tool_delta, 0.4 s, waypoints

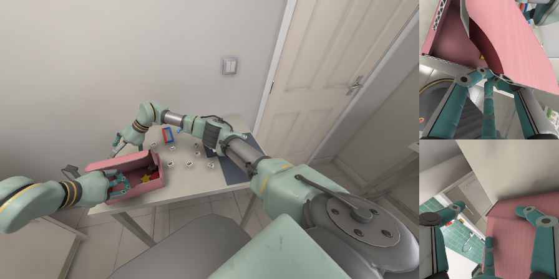R -386 451 413, -66 70 -28, 62 29 -73, 96, tips 0 -56 147, 43 37 146, -48 28 147. L -291 430 257, 23 75 62, 12 -65 75, 5, tips 0 5 145, 13 10 144, -9 -6 147. Base. Camera 1411, 0 67 75, 100 0 0

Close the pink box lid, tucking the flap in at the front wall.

R500500500500500500499t500500500i505492501m500500500 L510511510507496504498t500503501i497489503m500501500 B500500500
